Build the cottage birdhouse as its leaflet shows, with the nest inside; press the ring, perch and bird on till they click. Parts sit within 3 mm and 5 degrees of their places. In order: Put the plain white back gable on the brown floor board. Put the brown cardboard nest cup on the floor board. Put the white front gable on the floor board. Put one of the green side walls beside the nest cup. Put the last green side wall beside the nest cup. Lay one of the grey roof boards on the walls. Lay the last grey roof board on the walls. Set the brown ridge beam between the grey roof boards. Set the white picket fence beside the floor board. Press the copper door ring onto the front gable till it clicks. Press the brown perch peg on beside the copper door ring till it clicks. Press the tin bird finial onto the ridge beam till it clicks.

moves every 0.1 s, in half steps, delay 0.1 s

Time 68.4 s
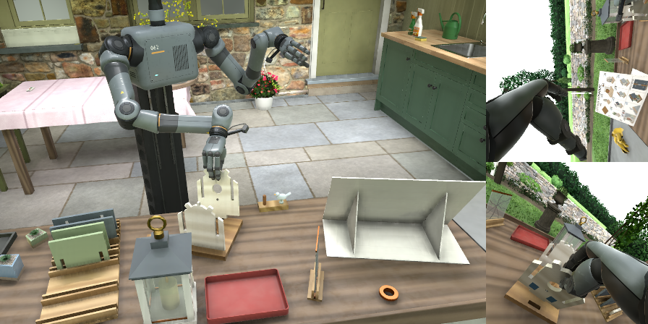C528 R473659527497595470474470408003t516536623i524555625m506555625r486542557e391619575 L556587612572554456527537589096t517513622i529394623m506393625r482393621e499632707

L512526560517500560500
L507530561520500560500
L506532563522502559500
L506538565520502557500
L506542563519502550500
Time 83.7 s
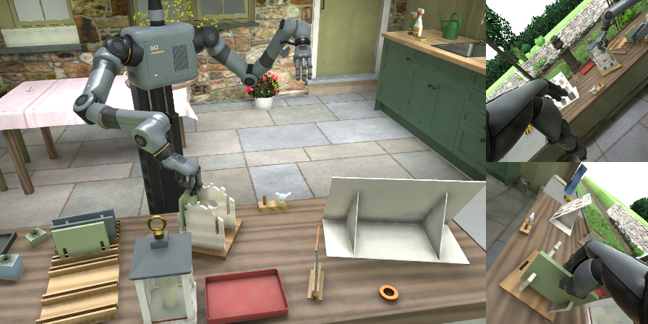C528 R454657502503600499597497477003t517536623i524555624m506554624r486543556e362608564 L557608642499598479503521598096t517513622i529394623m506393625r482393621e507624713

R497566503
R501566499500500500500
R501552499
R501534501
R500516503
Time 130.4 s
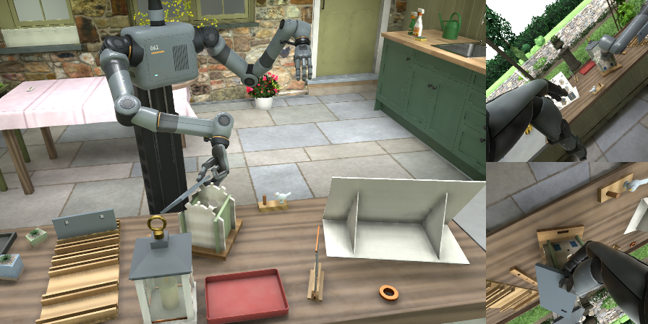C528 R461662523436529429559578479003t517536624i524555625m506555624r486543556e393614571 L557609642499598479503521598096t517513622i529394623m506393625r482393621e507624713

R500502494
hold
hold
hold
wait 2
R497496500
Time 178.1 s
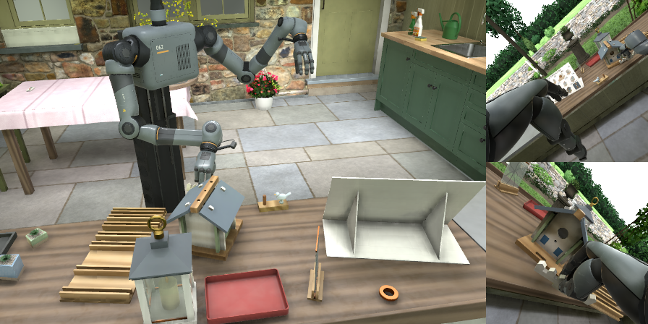C528 R464683542490596473481471406004t516531623i524552625m506552623r486543556e383644603 L561609663502598479490521597096t517513622i529394623m506393625r482393621e501624728

R561518433457504491500e574466462
R537514439471502492500
R513512455483500494500
R503510473493498495500
R498506489
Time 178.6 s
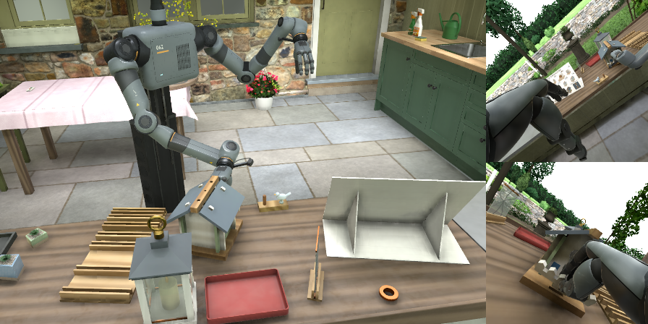C528 R476687526493583445476445420004t516531623i524552625m506552623r486543556e401636595 L561609663502598479490521597096t517513622i529394623m506393625r482393621e501624728

hold
R499502501500500500500
R500500500
hold
hold
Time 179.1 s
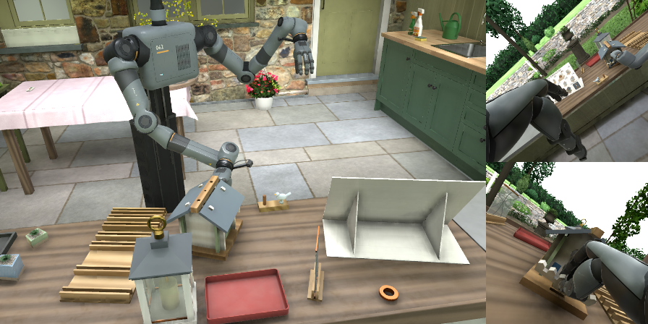C528 R476687526494583444476445420004t516531623i524552625m506552623r486543556e402635594 L561609663502598479490521597096t517513622i529394623m506393625r482393621e501624728

hold
R497502494506498497500
R495504488510496493500
R494504484513494491500
R494504481515494489500
R494502484512494492500
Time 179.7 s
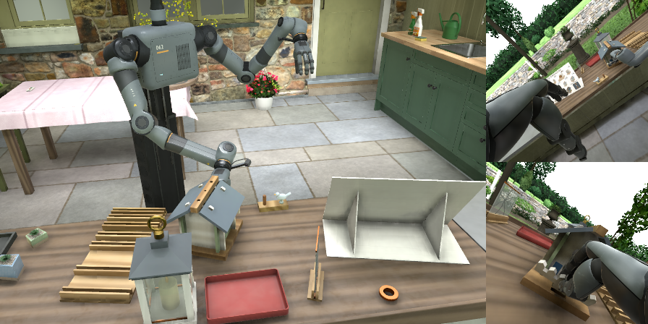C528 R476687524499586450476451416004t516531623i524552625m506552623r486543556e398636593 L561609663502598479490521597096t517513622i529394623m506393625r482393621e501624728

R496500490507496496500
R497504500504498499500
R495506507
R494508508
R495506507
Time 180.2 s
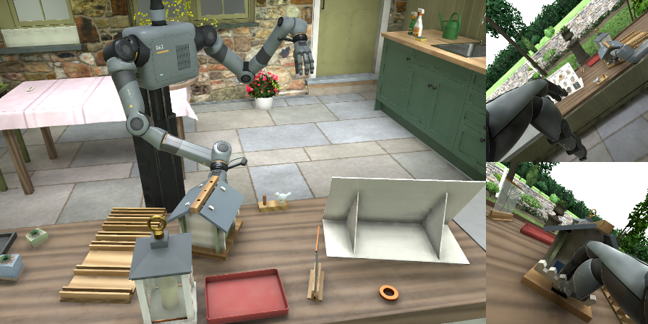C528 R475689522504590456477458412004t516531623i524552625m506552623r486543556e395637592 L561609663502598479490521597096t517513622i529394623m506393625r482393621e501624728

R497504506501500499500
R496504504504500499500
R496504498509500498500
R496504496514500495500
R498506491519502497500i499488496m500497499
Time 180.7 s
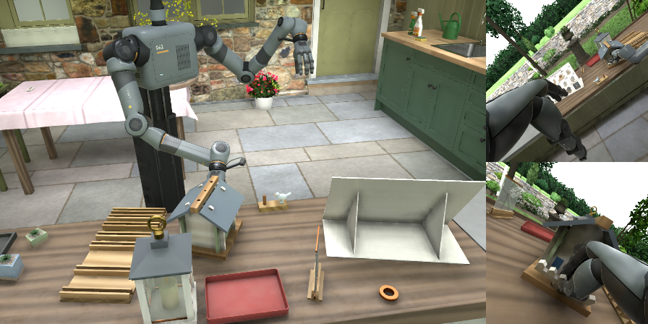C528 R474690523505591459476461411004t516532623i524552625m506552623r486543556e393637592 L561609663502598479490521597096t517513622i529394623m506393625r482393621e501624728

R498508489518502502500
R500510489514502506500
R502510490507502507500
R502512493500502508500
R502512496495500507500 L499500499
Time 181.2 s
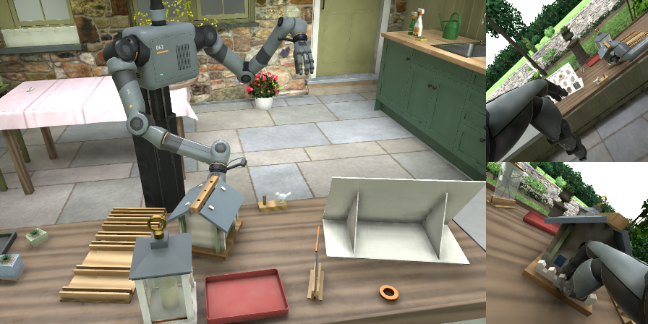C528 R474692521503596471476472407004t517532623i524552625m506552624r486543556e396636591 L561609663502598479490521597096t517513622i529394623m506393625r482393621e501624728

R500508497
hold
R500506497 L501500499
hold
hold
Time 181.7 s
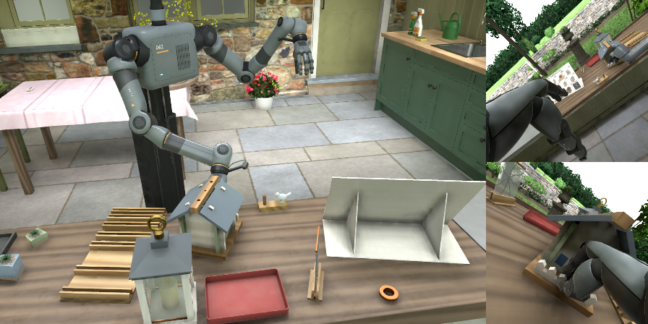C528 R474693521500595469476470408004t517532623i524552625m506552624r486543556e398635591 L561609663502598479490521597096t517513622i529394623m506393625r482393621e501624728

hold
R501500499500500500500
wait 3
Rt501510497i499493497m500498499
Rt500502500i500499500m500499500
Rt500499500i500501500m500501500
R500502500t500499500i500503501m500502500
Rt500499500i501506502m500503500
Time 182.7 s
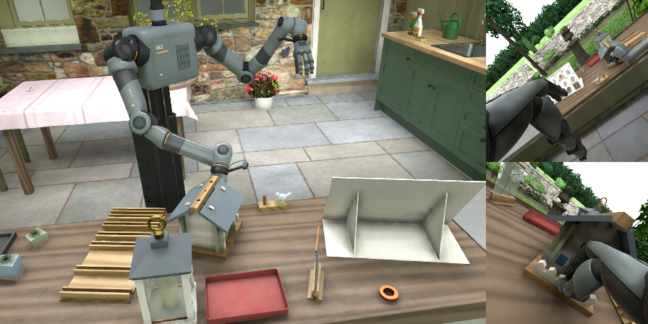C528 R474693521500595469476470408006t517530623i524552625m506553624r486543556e398635591 L561609663502598479490521597096t517513622i529394623m506393625r482393621e501624727

Rt500498500m500503500
Ri500505501m500503500
Rm500503500
Rt501501500i500503500m500503500
Rt501503500
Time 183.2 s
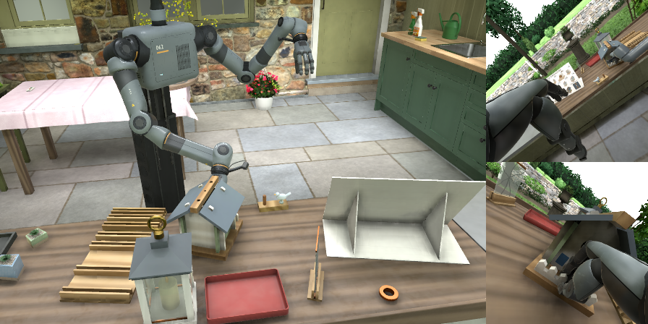C528 R474693521500595469476470408012t517527623i524556627m506556624r486543556e398635591 L561609663502598479490521597096t517513622i529394623m506393625r482393621e501624728

R499500499499500501500t500501500i501506500m500507501r500499502
R499500499493500501500t500501500i501510498m500510501r500499505
R500500500489500502500i501511498m500510501r500499505
R500500500489502502500i501509499m500509501r500499505
R499498499491502502500i500502499r500499505
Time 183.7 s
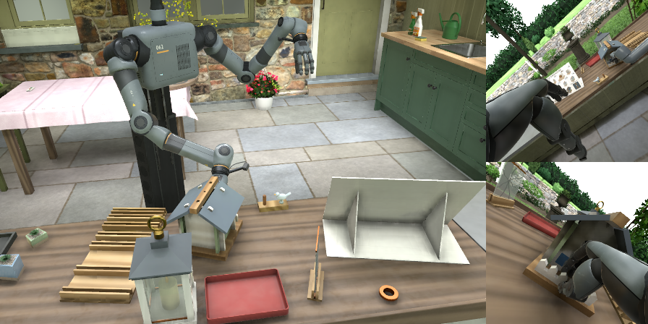C528 R474693521498593464477464410019t517529623i525564625m506564624r487542561e399635592 L561609663502598479490521597096t517513622i529394623m506393625r482393621e501624728

R499498499496500501500i500498500r500499504
R499496499496500501500r500499503
R500488500490500501500m500501501
R501478501483500505500
R501472507479502506500m500497500
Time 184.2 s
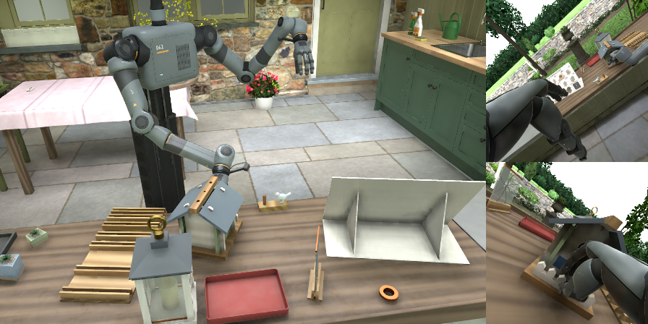C528 R474691521496590456477456413020t517529623i525564625m506568625r487540566e400635592 L561609663502598479490521597096t517513622i529394623m506393625r482393621e501624728

R506474519477502505500m500496499
R513480537481500503500m500496499
R513482553487500504500t500495501i501506500m500504500 L499500501
R509478557t500491501i501509500m500509500
R492470556499500501500t500492500m500508500
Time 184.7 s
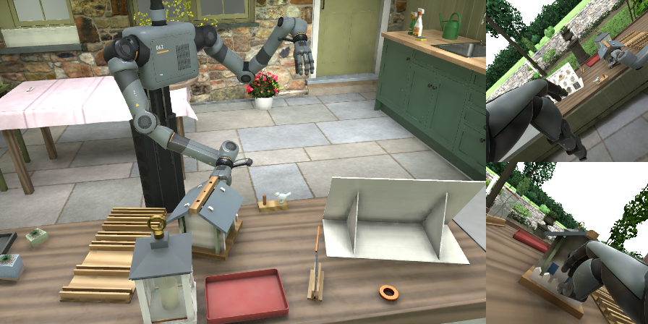C528 R476685529493581442478442422024t517527624i525567625m506567625r487540566e401636595 L561609663502598479490521597096t517513622i529394623m506393625r482393621e501624728

R454460553506498500500
R421458550511498500500
R400462551514496501500e382520511
R392470548517496501500e379510513
R386476542518496499500e377502520
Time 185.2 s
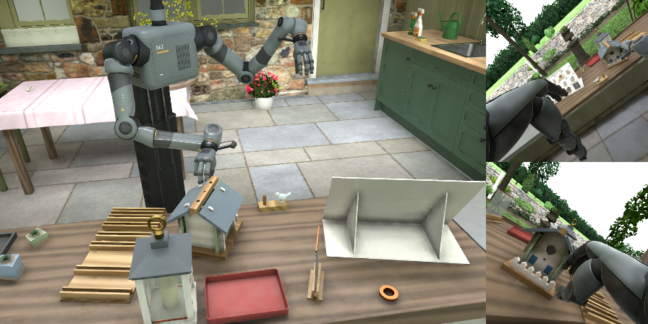C528 R459674544495586449480449416036t517521623i526573625m506573625r487540566e380642598 L561609663502598479490521597096t517513622i529394623m506393625r482393621e501624728

R384476533518496499500e379492525
R382474519520494501500e377478523
R383476499523494501500e382464519
R385478472524494500500e389452512
R393480446523494501500e404446504
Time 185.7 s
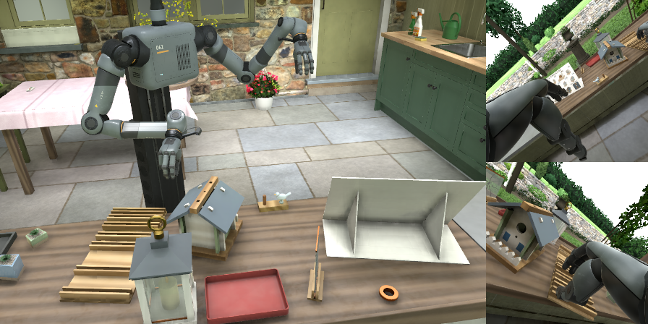C528 R427668548498594466485466407036t517521623i526573625m506573625r487540566e347638604 L561609663502598479490521597096t517513622i529394623m506393625r482393621e501624728

R411486421521496499500e430448491
R426494402520496501500
R439502393517496501500
R451510388516496499500e492474461
R458514381516496499500e505476449
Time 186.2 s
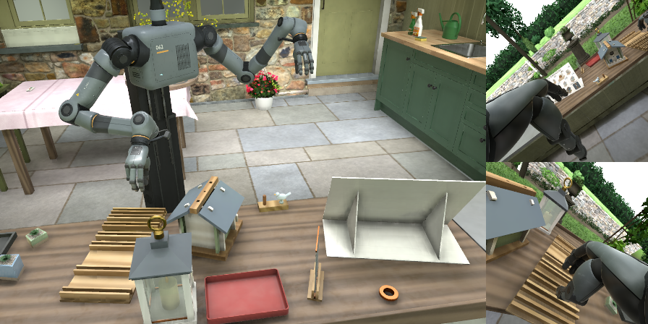C528 R406667525499599485490485402036t517521623i526573625m506573625r487540566e329625601 L561609663502598479490521597096t517513622i529394623m506393625r482393621e501624728

R464520381513496499500e518482446
R468530383511496500500e526486446
R469536390511498500500
R473542405508498500500
R479546430506498500500
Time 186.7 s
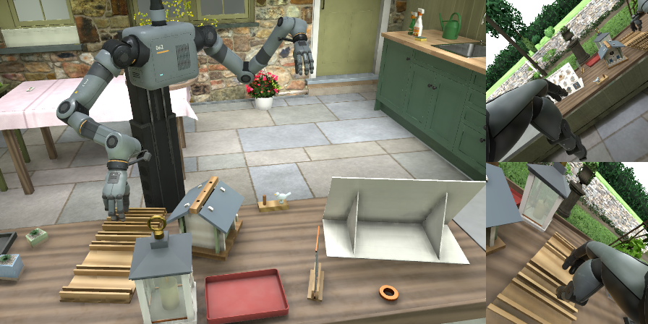C528 R398674494500600498494498400036t517521623i526573625m506573625r487540566e335620586 L561609663502598479490521597096t517513622i529394623m506393625r482393621e501624728

R485540457
R491526478500500500500
R496512493
hold
hold
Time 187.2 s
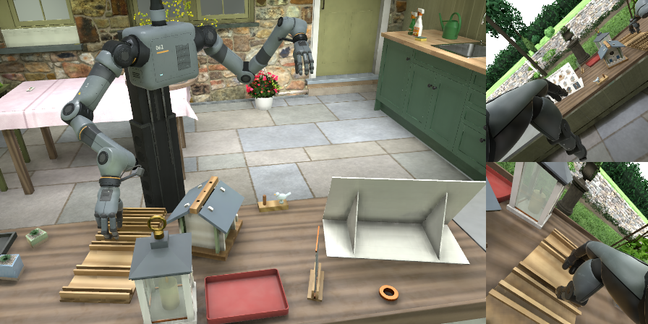C528 R395681486500600500495500400036t517521623i526573625m506573625r487540566e341621581 L561609663502598479490521597096t517513622i529394623m506393625r482393621e501624728

R500502500
hold
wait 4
R501500501
hold
hold
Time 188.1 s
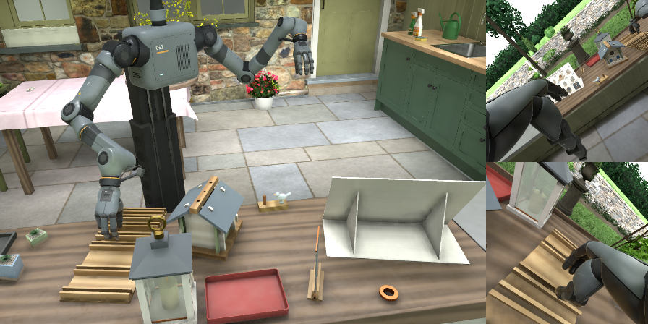C528 R395682486500600500495500400036t517521623i526573625m506573625r487540566e341621581 L561609663502598479490521597096t517513622i529394623m506393625r482393621e501624728

R498524504m500499500
R498546507
R498558507
R500556506
R501548504
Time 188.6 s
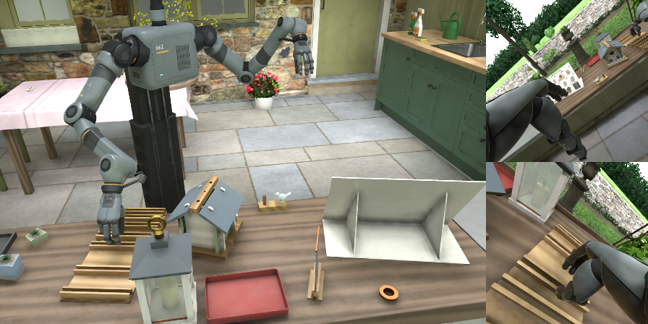C528 R395690487500600500495500400036t517521623i526573625m506572625r487540566e343624583 L561609663502598479490521597096t517513622i529394623m506393625r482393621e501624728

R500534500
R500518500
R500506500
hold
hold
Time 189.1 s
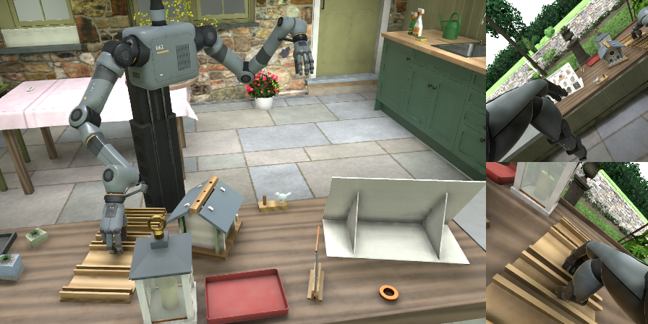C528 R395698487500600500495500400035t517521623i526573625m506572625r487540566e346626583 L561609663502598479490521597096t517513622i529394623m506393625r482393621e501624728

hold
Rt500504501i499494500m500495500
hold
Rt500504500i499494500m500495500
Rt500506500i499493500m500495500
Ri499494500m500495500
Rt499500500i500498500m500495500
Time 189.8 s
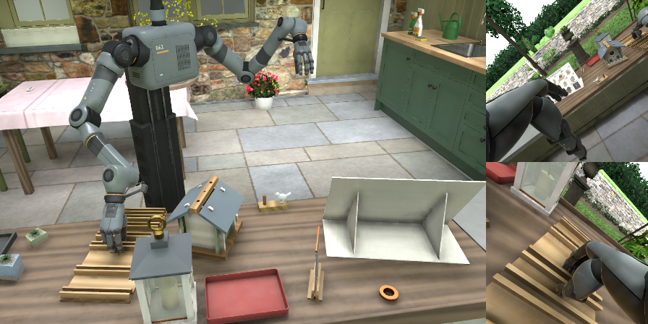C528 R395698487500600500495500400024t517526624i525566625m506566625r487540566e346626583 L561609663502598479490521597096t517513622i529394623m506393625r482393621e501624728

Rt501512496i499492497m500495497r500500499
Rt502525491i499486495m500490495r500500497
Rt504534486i499482493m500485492
Rr500500497
R493498495500496500500i498481493r500500497
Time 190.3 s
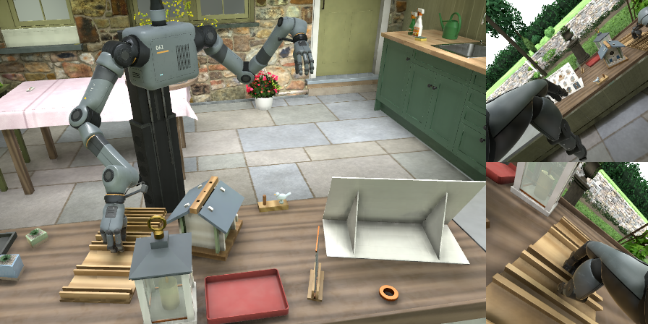C528 R395698487500600500494500400019t517528623i525564625m506564624r487540564e346626583 L561609663502598479490521597096t517513622i529394623m506393625r482393621e501624728

R484496485500492500500r500500497
R470496473500490500500m500485494r500500497
R465496465500486500500e491474478
R461496460500484500500r500501497
R456494459500482500500
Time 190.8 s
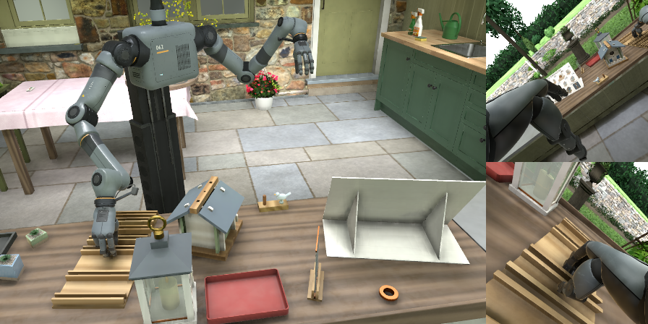C528 R389698481500600500504500400019t518528623i525564625m506563624r487540559e345623581 L561609663502598479490521597096t517513622i529394623m506393625r482393621e501624728

R458496460500482500500
R458496460500482500500r500501499
R459496461500482500500
R462496464500484500500
R469496469500486500500
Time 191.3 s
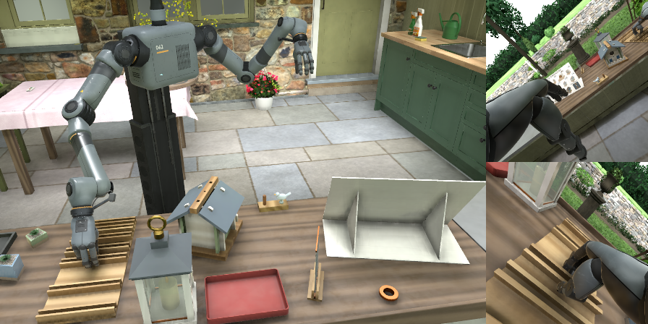C528 R378698470500600500520500402019t518528623i525564625m506563624r487542557e346616574 L561609663502598479490521597096t517513622i529394623m506393625r482393621e501624728

R474496475500490500500
R484496485499494501500
R492496494499496501500
hold
hold
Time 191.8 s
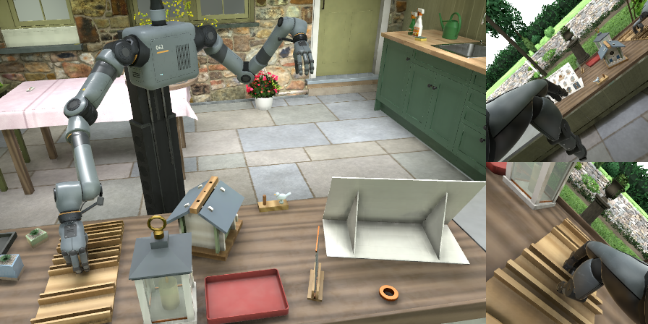C528 R373698466500600500527500404019t518528623i525564625m506563624r487542557e350613569 L561609663502598479490521597096t517513622i529394623m506393625r482393621e501624728

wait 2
R501498501
Rt501525491i499486495m500490495r500501500
Rt500509498i500495499m500496499r500501500
Rt500499500i500501500m500501500r500499500
Rt500499500i500501500m500501500r500499500
Rt500499500i500502500m500502500
Rt500498500i500502500m500502500
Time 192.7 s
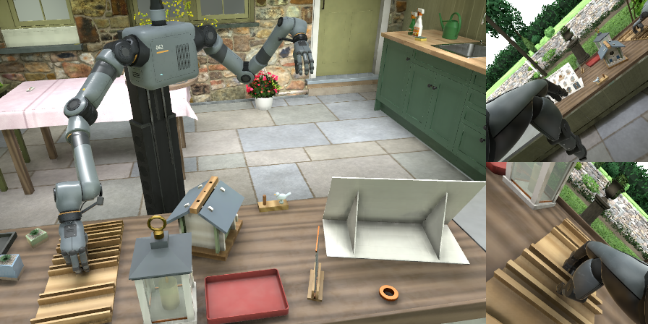C528 R373698466500600500527500404023t518526624i525566625m506565625r487542557e351613569 L561609663502598479490521597096t517513622i529394623m506393625r482393621e501624728

Rt500495500i501506500m500505500r500500502
Rt500495500m500506500r500499505
Rt499497500r500499505
Rr500499506
Rt499500500m500501500r500499505
